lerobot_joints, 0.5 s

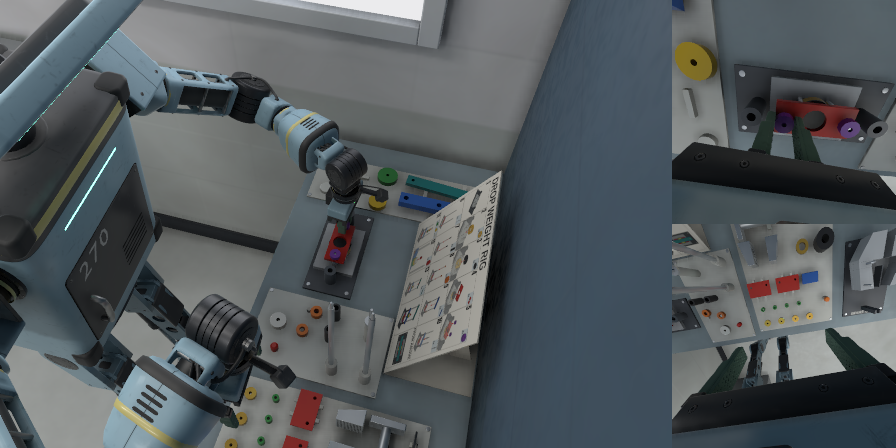R joints 91 45 -74 116 91 -102 71, 387 -192 312, 0 0 -100, 0 -100 0, 110. L joints 46 45 -50 90 57 -89 23, 446 330 59, 0 0 -100, -17 -99 0, 24. Torso joints 518. Base. Camera 593 -460 1182, -12 57 -81, 98 22 1
{"right_j1.pos": 91.2, "right_j2.pos": 44.6, "right_j3.pos": -74.5, "right_j4.pos": 115.8, "right_j5.pos": 91.2, "right_j6.pos": -102.1, "right_j7.pos": 70.8, "right_grip.pos": 100, "left_j1.pos": 45.9, "left_j2.pos": 45.5, "left_j3.pos": -50.2, "left_j4.pos": 90.0, "left_j5.pos": 56.8, "left_j6.pos": -88.6, "left_j7.pos": 22.8, "left_grip.pos": 22, "t1.pos": 518.3, "forward.pos": 0.0, "left.pos": 0.0, "turn_left.pos": 0.0}

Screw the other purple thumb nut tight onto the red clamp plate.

{"right_j1.pos": 91.3, "right_j2.pos": 44.7, "right_j3.pos": -74.4, "right_j4.pos": 115.8, "right_j5.pos": 91.2, "right_j6.pos": -102.1, "right_j7.pos": 70.7, "right_grip.pos": 100, "left_j1.pos": 51.9, "left_j2.pos": 48.3, "left_j3.pos": -59.8, "left_j4.pos": 90.2, "left_j5.pos": 61.4, "left_j6.pos": -84.1, "left_j7.pos": -37.8, "left_grip.pos": 12, "t1.pos": 518.2, "forward.pos": 0.0, "left.pos": 0.0, "turn_left.pos": 0.0}
